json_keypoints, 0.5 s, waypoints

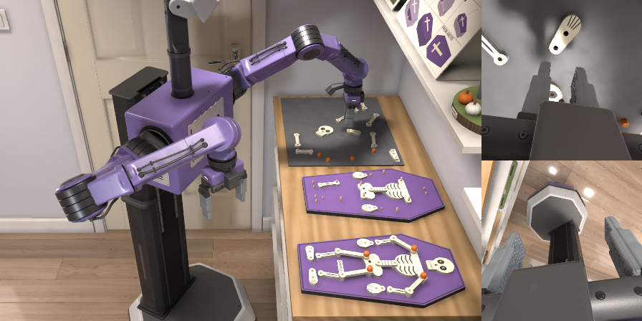R 343 -267 286, 0 0 -100, -38 -93 0, 94. L 386 605 73, 0 0 -100, 46 -89 0, 27. Base. Camera 866 -1117 1146, -39 71 -59, 88 48 -1
{"right": {"points": [343.0, -267.4, 405.9, 364.8, -214.6, 285.9, 321.6, -320.1, 285.9]}, "left": {"points": [386.1, 605.4, 193.2, 396.6, 584.3, 73.3, 375.0, 625.4, 73.1]}, "base": [0.0, 0.0, 0.000]}

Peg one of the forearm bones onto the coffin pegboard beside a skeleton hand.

{"right": {"points": [343.0, -267.2, 405.9, 365.3, -214.9, 285.8, 321.2, -320.1, 286.0]}, "left": {"points": [338.3, 690.9, 173.2, 360.3, 681.9, 53.3, 317.3, 699.8, 53.1]}}
